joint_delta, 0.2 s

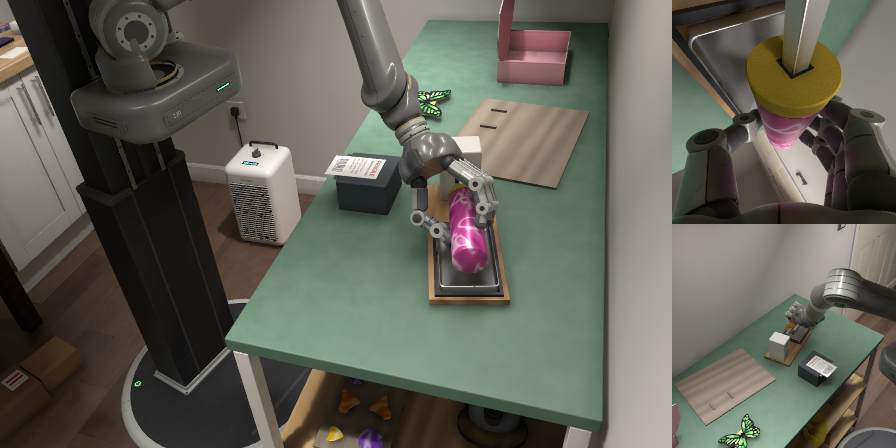R joints -63 62 -44 114 44 -13 -8, 675 111 97, 69 -31 -66, 72 39 57, 52, tips 0 -37 176, 30 32 177, 0 38 178, -30 35 178. Torso joints 888. Base. Camera 1007 -662 750, -50 62 -60, 82 56 -10

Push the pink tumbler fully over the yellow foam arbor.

R490503494500505506499485t500512497i500497500m500488498r500494499 B500500500
